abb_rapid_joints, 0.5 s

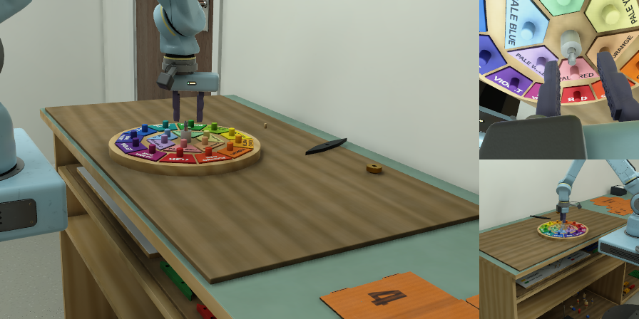R joints -9 36 14 119 -27 31 -32, 474 149 846, 0 0 -100, 88 -48 1, 34. Torso joints 495. Base. Camera 3 -894 1126, 48 82 -31, 87 -50 4
MoveAbsJ [-9.4,36.2,13.7,119.2,-26.8,30.6,-31.5], vmax, fine, tool0;
g_MoveTo 34.4;
Set_torso [494.9];
Set_base [0.0,0.0,0.0];

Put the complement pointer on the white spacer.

MoveAbsJ [-4.8,38.3,13.0,104.1,-25.0,44.3,-34.9], vmax, fine, tool0;
Set_base [0.0,0.2,0.0];
